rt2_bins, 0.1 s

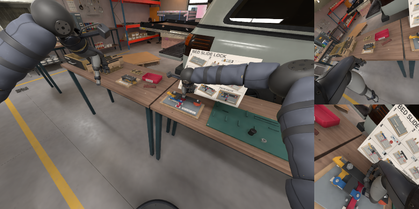R 680 -217 40, 0 1 -100, 86 -52 0, 5, tips 15 33 106, 19 61 109, 7 45 63, -10 43 56, -22 42 51. L 574 203 248, 0 0 -100, -100 0 0, 96, tips 15 12 123, 21 -106 124, 4 -106 125, -13 -107 122, -28 -104 102. Base. Camera 135 -5 453, 75 -5 -66, -6 -100 0

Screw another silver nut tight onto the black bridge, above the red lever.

0 128 128 128 128 128 128 255 126 122 132 127 135 134 128 128 128 128 128 128 128 128 128 128 128 128 128 128 128 0 128 128 128 128 128 128 128 128 128 128 128 128 128 128 128 128 128 128
